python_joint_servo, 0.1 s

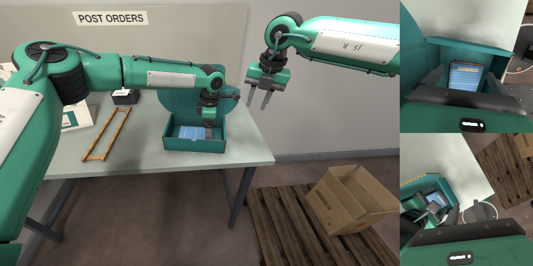R joints 117 39 -102 97 -71 88 -104, 601 -176 190, 8 6 -99, -33 -94 -8, 36. L joints 108 9 -111 80 111 -76 -29, 628 -25 56, 0 -1 -100, -100 7 0, 105. Torso joints 516. Base. Head 1 41. Camera 141 0 465, 75 2 -66, 2 -100 0
right.servo_j([2.046, 0.677, -1.772, 1.693, -1.233, 1.533, -1.815])
right.gripper.move(0.036)
left.servo_j([1.888, 0.164, -1.930, 1.390, 1.944, -1.333, -0.511])
left.gripper.move(0.105)
torso.move(0.516)
base.move(0.000, 0.000, 0.000)
head.move(0.019, 0.717)

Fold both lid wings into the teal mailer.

right.servo_j([2.068, 0.627, -1.785, 1.654, -1.183, 1.535, -1.542])
left.servo_j([1.963, 0.182, -1.899, 1.375, 2.005, -1.408, -0.543])
left.gripper.move(0.102)
